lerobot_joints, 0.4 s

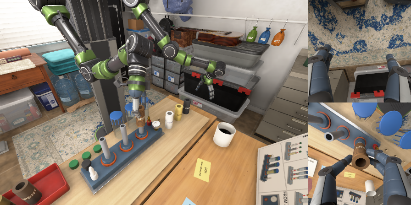R joints -23 30 94 -36 -100 -131, 622 -62 1031, 0 0 -100, -76 65 0, 30, tips 0 -23 145, 12 23 146, -12 24 147. L joints 41 33 46 -26 -110 -43, 442 593 790, 0 0 -100, -100 0 0, 126, tips 0 75 145, 12 -74 147, -12 -74 147. Torso joints 658. Base. Camera 1014 -248 1383, -68 44 -59, 55 84 -1
{"right_j1.pos": -22.7, "right_j2.pos": 29.7, "right_j3.pos": 93.7, "right_j4.pos": -35.6, "right_j5.pos": -100.2, "right_j6.pos": -130.7, "right_grip.pos": 24, "right_thumb_x.pos": 0.0, "right_thumb_y.pos": -23.3, "right_thumb_z.pos": 144.8, "right_index_x.pos": 11.5, "right_index_y.pos": 23.4, "right_index_z.pos": 146.4, "right_middle_x.pos": -11.5, "right_middle_y.pos": 23.6, "right_middle_z.pos": 146.6, "left_j1.pos": 40.8, "left_j2.pos": 33.5, "left_j3.pos": 46.2, "left_j4.pos": -26.5, "left_j5.pos": -110.0, "left_j6.pos": -43.2, "left_grip.pos": 100, "left_thumb_x.pos": 0.0, "left_thumb_y.pos": 75.2, "left_thumb_z.pos": 145.4, "left_index_x.pos": 11.5, "left_index_y.pos": -74.1, "left_index_z.pos": 146.5, "left_middle_x.pos": -11.5, "left_middle_y.pos": -74.1, "left_middle_z.pos": 146.5, "t1.pos": 657.8, "forward.pos": 0.0, "left.pos": 0.0, "turn_left.pos": 0.0}

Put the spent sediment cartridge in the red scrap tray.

{"right_j1.pos": -20.2, "right_j2.pos": 35.6, "right_j3.pos": 99.8, "right_j4.pos": -36.2, "right_j5.pos": -109.0, "right_j6.pos": -139.7, "right_grip.pos": 12, "right_thumb_x.pos": 0.0, "right_thumb_y.pos": -14.5, "right_thumb_z.pos": 142.7, "right_index_x.pos": 11.5, "right_index_y.pos": 15.4, "right_index_z.pos": 144.4, "right_middle_x.pos": -11.5, "right_middle_y.pos": 15.5, "right_middle_z.pos": 144.6, "left_j1.pos": 40.8, "left_j2.pos": 33.4, "left_j3.pos": 46.5, "left_j4.pos": -26.5, "left_j5.pos": -110.1, "left_j6.pos": -43.2, "left_grip.pos": 100, "left_thumb_x.pos": 0.0, "left_thumb_y.pos": 75.2, "left_thumb_z.pos": 145.4, "left_index_x.pos": 11.5, "left_index_y.pos": -74.1, "left_index_z.pos": 146.5, "left_middle_x.pos": -11.5, "left_middle_y.pos": -74.1, "left_middle_z.pos": 146.5, "t1.pos": 657.8, "forward.pos": 0.0, "left.pos": 0.0, "turn_left.pos": 0.0}
